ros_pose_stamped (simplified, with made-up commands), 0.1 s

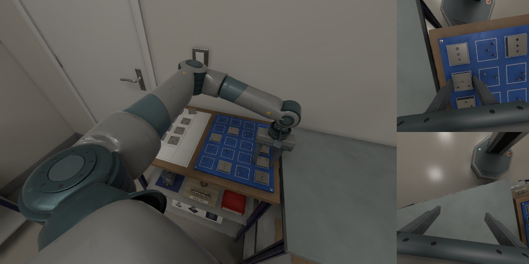R 519 -345 251, 0 0 -100, 0 100 0, 128. L 585 113 26, -1 0 -100, -41 91 1, 58. Base. Head 44 44. Camera 115 56 579, 51 49 -70, 69 -72 0
right_pose: {position: {x: 0.5190, y: -0.3451, z: 0.2509}, orientation: {x: 0.000, y: -1.000, z: -0.001, w: 0.001}}
right_gripper: {position: 0.1280}
left_pose: {position: {x: 0.5854, y: 0.1134, z: 0.0255}, orientation: {x: 0.212, y: -0.977, z: -0.002, w: 0.002}}
left_gripper: {position: 0.0583}
base: {forward: 0.0000, left: 0.0000, turn_left: 0.000}
head: {pan: 0.763, tilt: 0.775}

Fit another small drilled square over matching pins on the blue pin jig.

right_pose: {position: {x: 0.5192, y: -0.3452, z: 0.2508}, orientation: {x: 0.000, y: -1.000, z: 0.000, w: 0.001}}
left_pose: {position: {x: 0.5848, y: 0.1139, z: 0.0366}, orientation: {x: 0.212, y: -0.977, z: -0.002, w: 0.002}}
base: {forward: -0.0001, left: 0.0001, turn_left: 0.000}
